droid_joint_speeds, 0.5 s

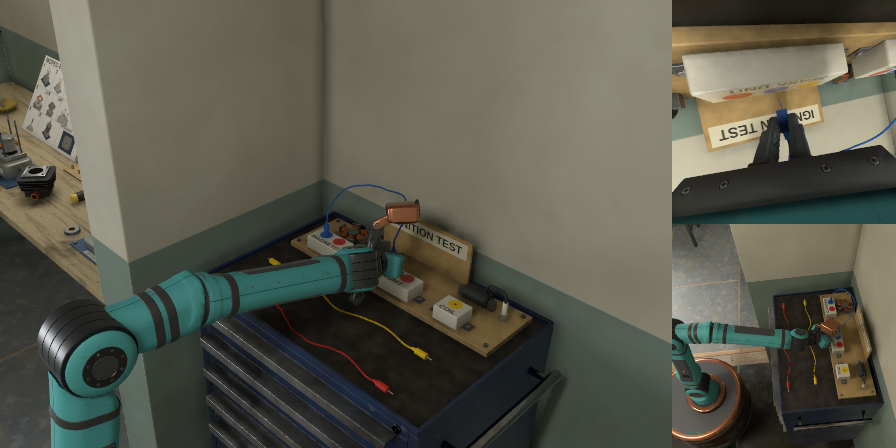R joints 6 4 100 66 25 -74, 887 -7 93, 88 29 -39, -31 95 0, 13. Camera -224 -867 991, 63 59 -50, 69 -73 1

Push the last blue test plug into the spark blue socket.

[0.00, 0.01, 0.05, 0.13, -0.02, -0.14, 1.00]
